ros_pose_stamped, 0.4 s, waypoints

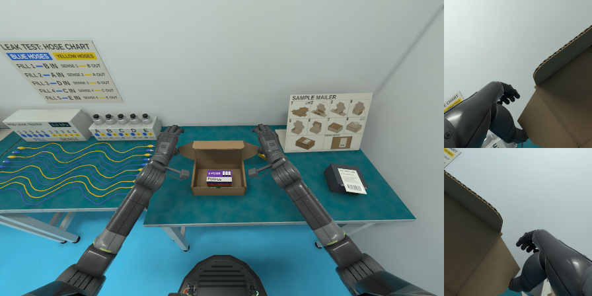R 567 -148 186, 74 15 -65, 64 14 76, 69, tips 10 5 124, 21 88 126, 4 88 125, -13 89 121, -27 89 109. L 558 177 190, 76 -11 -65, -64 10 -76, 68, tips 10 -5 124, 21 -88 126, 4 -89 126, -13 -89 122, -27 -91 109. Base. Head 0 47. Camera 78 0 676, 67 0 -74, 0 -100 0
right_pose: {position: {x: 0.5668, y: -0.1482, z: 0.1864}, orientation: {x: 0.572, y: 0.706, z: 0.323, w: 0.265}}
right_gripper: {position: 0.0685}
right_thumb: {thumb_x: 0.0100, thumb_y: 0.0047, thumb_z: 0.1236}
right_index: {index_x: 0.0212, index_y: 0.0882, index_z: 0.1255}
right_middle: {middle_x: 0.0036, middle_y: 0.0883, middle_z: 0.1251}
right_ring: {ring_x: -0.0127, ring_y: 0.0890, ring_z: 0.1215}
right_little: {little_x: -0.0272, little_y: 0.0895, little_z: 0.1091}
left_pose: {position: {x: 0.5575, y: 0.1771, z: 0.1898}, orientation: {x: -0.590, y: 0.689, z: -0.318, w: 0.276}}
left_gripper: {position: 0.0682}
left_thumb: {thumb_x: 0.0095, thumb_y: -0.0054, thumb_z: 0.1240}
left_index: {index_x: 0.0212, index_y: -0.0883, index_z: 0.1257}
left_middle: {middle_x: 0.0036, middle_y: -0.0889, middle_z: 0.1255}
left_ring: {ring_x: -0.0127, ring_y: -0.0892, ring_z: 0.1218}
left_little: {little_x: -0.0275, little_y: -0.0905, little_z: 0.1088}
base: {forward: 0.0000, left: 0.0000, turn_left: 0.000}
head: {pan: -0.001, tilt: 0.820}

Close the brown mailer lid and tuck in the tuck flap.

right_pose: {position: {x: 0.5468, y: -0.1128, z: 0.1826}, orientation: {x: 0.551, y: 0.766, z: 0.267, w: 0.194}}
right_gripper: {position: 0.0670}
right_thumb: {thumb_x: 0.0195, thumb_y: 0.0064, thumb_z: 0.1247}
right_index: {index_x: 0.0212, index_y: 0.0881, index_z: 0.1255}
right_middle: {middle_x: 0.0037, middle_y: 0.0879, middle_z: 0.1251}
right_ring: {ring_x: -0.0127, ring_y: 0.0883, ring_z: 0.1214}
right_little: {little_x: -0.0273, little_y: 0.0900, little_z: 0.1092}
left_pose: {position: {x: 0.5394, y: 0.1405, z: 0.1847}, orientation: {x: -0.572, y: 0.749, z: -0.265, w: 0.203}}
left_gripper: {position: 0.0686}
left_thumb: {thumb_x: 0.0184, thumb_y: -0.0052, thumb_z: 0.1245}
left_index: {index_x: 0.0212, index_y: -0.0891, index_z: 0.1257}
left_middle: {middle_x: 0.0036, middle_y: -0.0886, middle_z: 0.1255}
left_ring: {ring_x: -0.0127, ring_y: -0.0890, ring_z: 0.1217}
left_little: {little_x: -0.0276, little_y: -0.0909, little_z: 0.1088}
base: {forward: 0.0000, left: -0.0001, turn_left: 0.000}
